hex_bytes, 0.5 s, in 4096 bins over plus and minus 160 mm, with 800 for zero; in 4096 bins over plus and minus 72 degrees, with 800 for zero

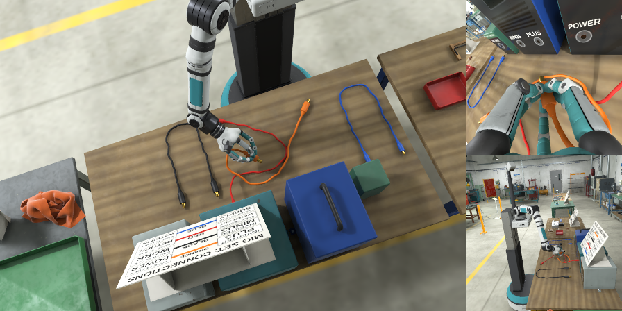R -69 1371 472, 73 52 -45, -49 85 20, 23, tips 0 -9 144, 11 -3 145, 14 18 145, -16 20 146, -13 -4 145. Base. Camera 1490, -9 94 33, 99 10 0

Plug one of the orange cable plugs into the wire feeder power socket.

AAE7EF97F810A619B5F2980080080080B7F48118008008008128087FF800800800800800800
